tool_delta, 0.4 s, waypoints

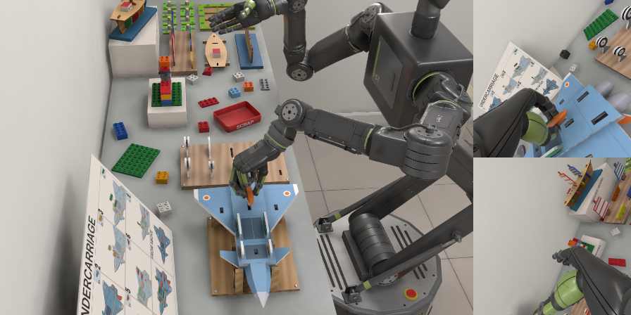R -17 737 1480, -60 -2 -80, -74 40 54, 96, tips 15 -12 123, 21 106 124, 4 106 125, -13 107 122, -28 104 102. L 45 929 968, 2 97 -26, 100 1 10, 13, tips 15 -33 124, 23 -61 125, 6 -60 126, -10 -42 56, -22 -42 51. Base. Camera 1081, 1 65 76, 100 -2 0

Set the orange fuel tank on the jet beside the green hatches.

R500500500 L502500504500500500487t501490498i499504499m500505498r500500500l500500500 B500500500
